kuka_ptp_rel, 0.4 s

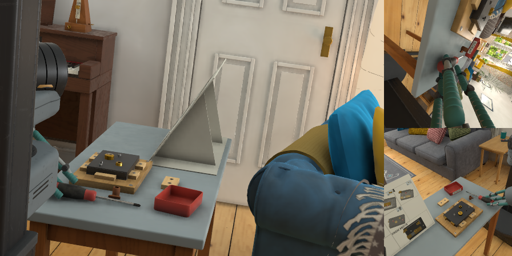R joints 3 -51 55 125 -62 58 14, 425 -18 28, 5 -77 -64, 89 -25 37, 37. Torso joints 676. Camera -883 -416 529, 97 9 -24, 13 -98 12

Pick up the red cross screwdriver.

PTP_REL {A1 2.90, A2 -0.85, A3 -7.73, A4 5.10, A5 0.73, A6 -3.91, A7 -1.06}
GRIP(27.9)
